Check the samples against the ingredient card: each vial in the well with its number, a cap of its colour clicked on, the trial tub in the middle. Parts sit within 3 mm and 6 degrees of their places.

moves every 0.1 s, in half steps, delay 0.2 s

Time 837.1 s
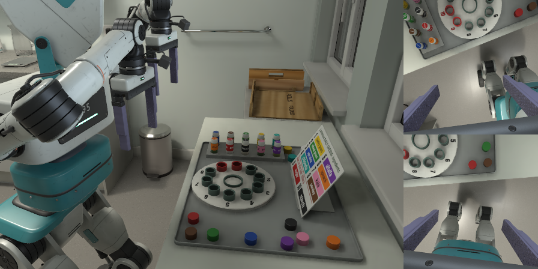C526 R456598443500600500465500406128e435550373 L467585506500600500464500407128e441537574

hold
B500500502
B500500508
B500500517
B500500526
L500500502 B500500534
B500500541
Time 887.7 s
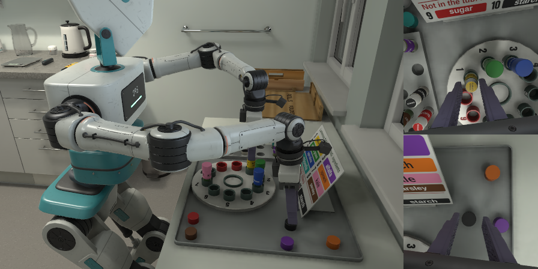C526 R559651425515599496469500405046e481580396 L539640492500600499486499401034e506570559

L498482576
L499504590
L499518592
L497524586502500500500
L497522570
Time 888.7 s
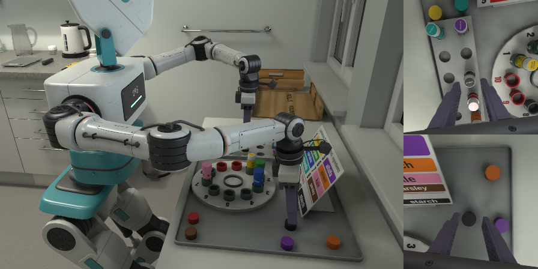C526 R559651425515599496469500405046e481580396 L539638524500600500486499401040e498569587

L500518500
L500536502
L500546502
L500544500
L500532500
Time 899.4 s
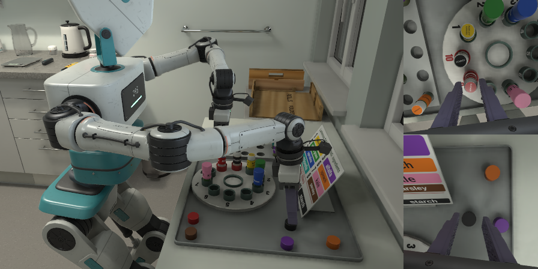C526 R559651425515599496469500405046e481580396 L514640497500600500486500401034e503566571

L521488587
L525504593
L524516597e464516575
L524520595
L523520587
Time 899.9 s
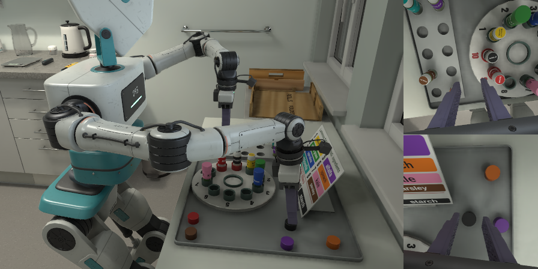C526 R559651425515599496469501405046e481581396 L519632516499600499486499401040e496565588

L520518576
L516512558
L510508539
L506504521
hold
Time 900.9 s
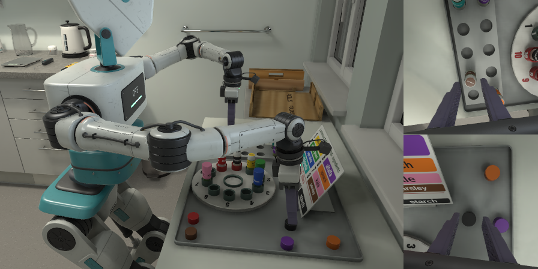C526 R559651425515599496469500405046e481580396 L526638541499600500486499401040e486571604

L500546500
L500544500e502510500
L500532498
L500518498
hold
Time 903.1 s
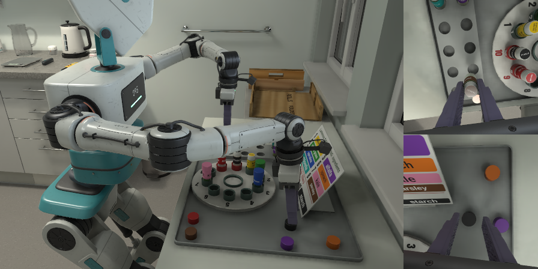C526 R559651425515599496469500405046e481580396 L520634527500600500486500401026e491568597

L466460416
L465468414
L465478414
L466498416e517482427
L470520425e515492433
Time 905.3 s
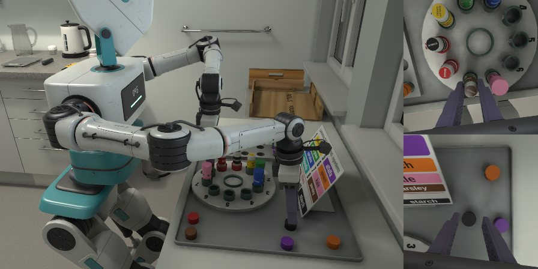C526 R559651425515599496469500405046e481580396 L504644488499600500486500401026e505565562

L500504500500500500508
hold
hold
hold
hold
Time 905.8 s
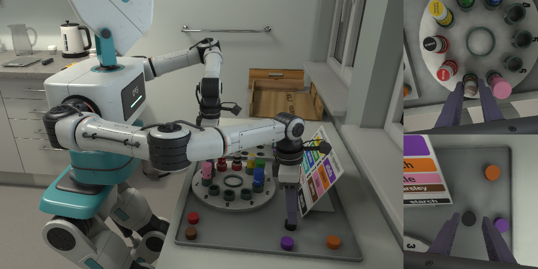C526 R559651425515599496469500405046e481580396 L504646488499600500486500401034e505566562

L500498500
L500486500
L502468502e494478503
L503446510
L503434526500500500506
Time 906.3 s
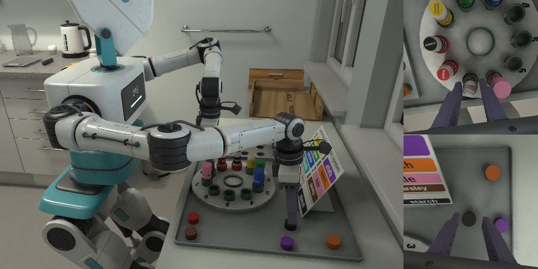C526 R559651425515599496469500405046e481580396 L504645488500600500486500401034e505566562

L506450557
L509474587
L512498602
L511516606e464518597
L512524602e459518590
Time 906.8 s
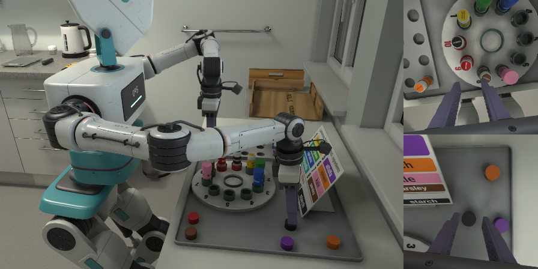C526 R559651425515599496469501405046e481580396 L506632500500600499486499401040e500561575

L511520592
L507516569
L505512547
L504506524
hold
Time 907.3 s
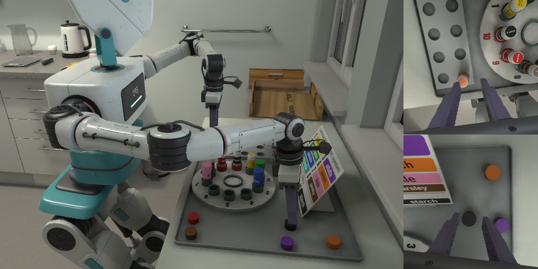C526 R559651425515599496469500405046e481580396 L508637525500600499486499401040e490566598

hold
hold
hold
L500518500
L500538500
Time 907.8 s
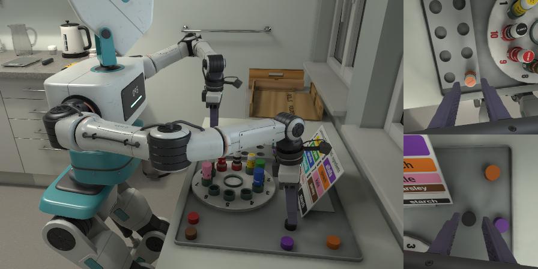C526 R559651425515599496469500405046e481580396 L509638528499600500486500401040e488567600

L500546500
L500544498
L500532500
L500518500
L500508500
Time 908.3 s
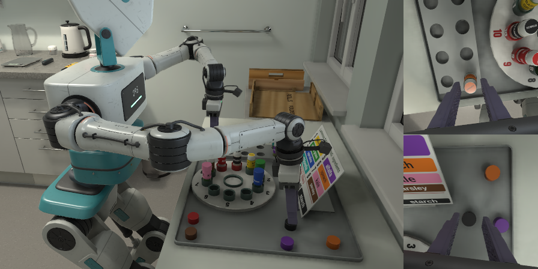C526 R559651425515599496469500405046e481580396 L509647528499600500486500401040e489571600

hold
hold
L500498500500500500480
hold
L500500500
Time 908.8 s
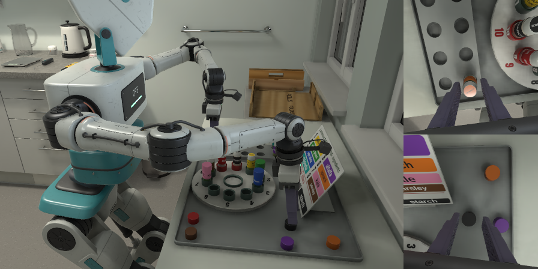C526 R559651425515599496469500405046e481580396 L509649528499600500486500401040e490573600

hold
L500498500
L500488500
L500474498500500500493e496482502
L501450492500500500504e499470492
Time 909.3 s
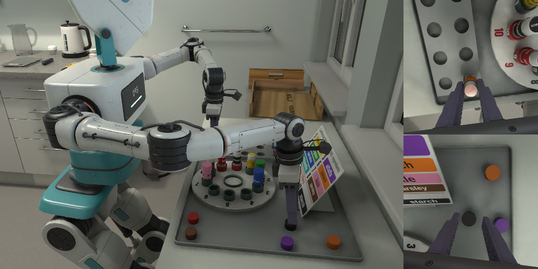C526 R559651425515599496469500405046e481580396 L509649528499600500486500401026e490572600

L500428482500502500500
L498422460500504500500
L496430437500504500500
L498442421500506500500
L497454411500506500500e530462419
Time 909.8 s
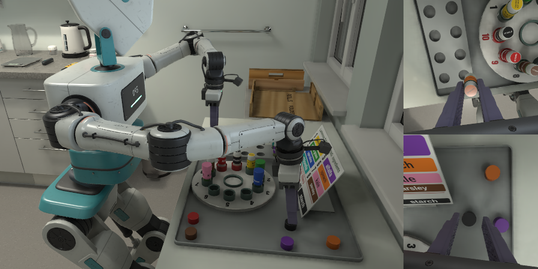C526 R559651425515599496469500405046e481580396 L508632522500600499484499401026e491565596

L496464405500508500500e529468413
L496470403500508500500e525474410
L496478403498506500500e519480409
L498484401498506498500e513484409
L496490401498508500500
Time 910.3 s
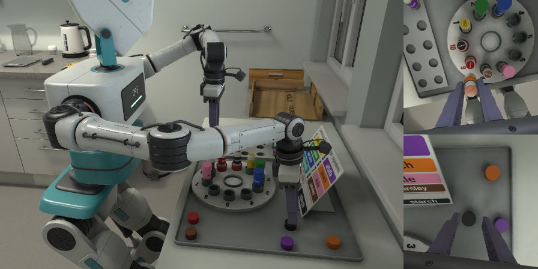C526 R559651425515599496469500405046e481580396 L507621496499600501478500402026e499556573

L496500401498508500500
L496520405498508500500
L497540413498506498500
L499558436498504498500
L500566460498504500500
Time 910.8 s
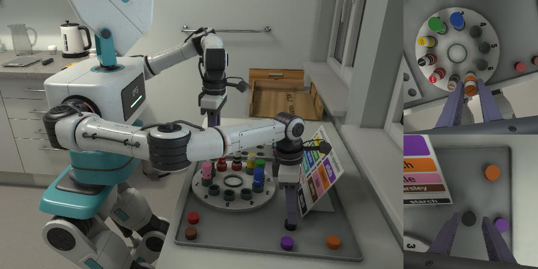C526 R559651425515599496469500405046e481580396 L506622470499600500471500404026e502555547

L500556482
L501540494e503512494
L500522498
hold
hold
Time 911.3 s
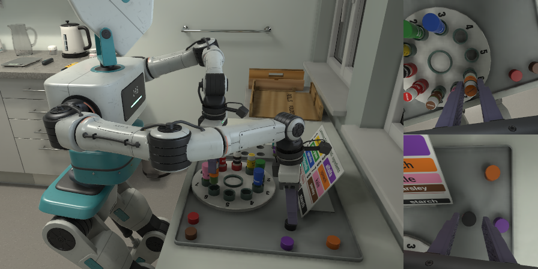C526 R559651425515599496469500405046e481580396 L506636462499600500469500405026e503562537

hold
R498510502 L500512500
R497520506 L500526502
R497528506 L500528502
R498530504 L502524502
R500528500 L500524500
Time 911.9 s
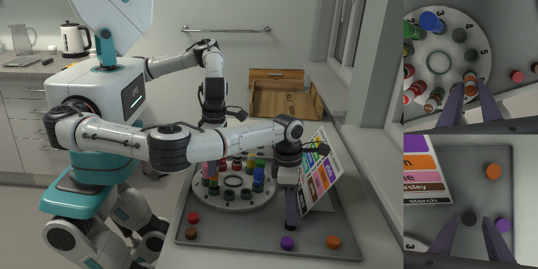C526 R559653425514599496469500405046e481581396 L506639462499600500469500405026e503563536

R500524500 L500522500
R500516500 L500516500
R500508500 L500512500
hold
hold
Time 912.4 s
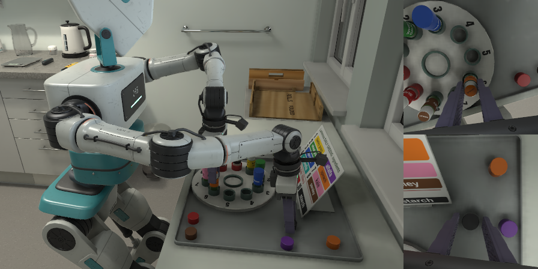C526 R559660426515599496469500405046e481585396 L506645462499600500469500405026e504566536

R500500500500500500460 L500500500500500500510
R500500500500500500460 L500500500500500500508
R500500500500500500460
hold
R500500500500500500460
R500500500500500500490
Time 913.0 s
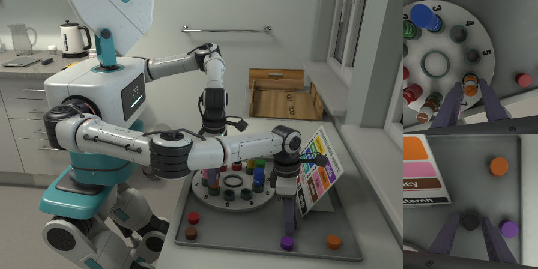C526 R559660426515599496469500405043e481585396 L506646462499600500469500405034e504567536

R500500500500500500490 L500498500
R500500500500500500490 L500486500
L502470500
L505448507
R500498502 L514434518500498500506
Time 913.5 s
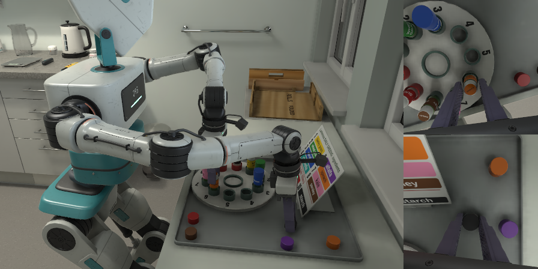C526 R559660426515599496469500405032e481585396 L506644462500600500469500405034e504566536

R498488502 L534440538500494500500
R491478505 L552458558500492500500
R470472519 L565482573500490500500
R446470535e485472474 L568500579500488500500
R433470549 L570508580502488500500
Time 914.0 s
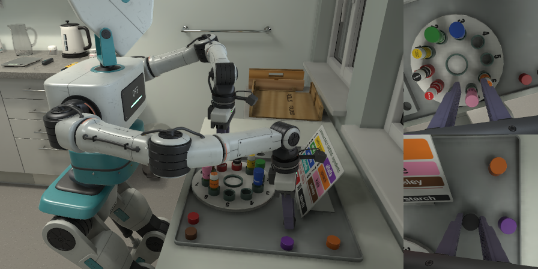C526 R557657427515599496469500405032e481584395 L515630472500600499474499404040e504560545

R428470557 L570510578502490500500e498506554
R431470563 L570512578500490500500
R434468572 L570512580500488498500
R442470578 L570512580502488498500
R449470581 L570510580502490500500
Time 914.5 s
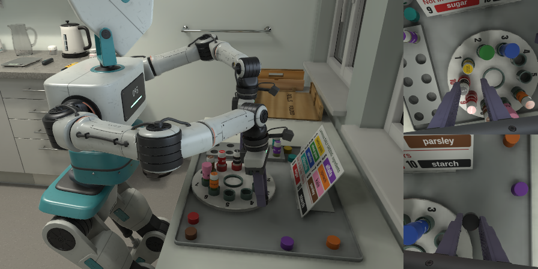C526 R539648442515599495469500405032e477577389 L535632494499600499484499401040e504563561

R459470586 L570510578500490500500
R467470589 L570512578500488498500
R478470594 L570510580500488498500
R486472595 L568510577500490500500
R494476596e524480583 L565510573500490500500
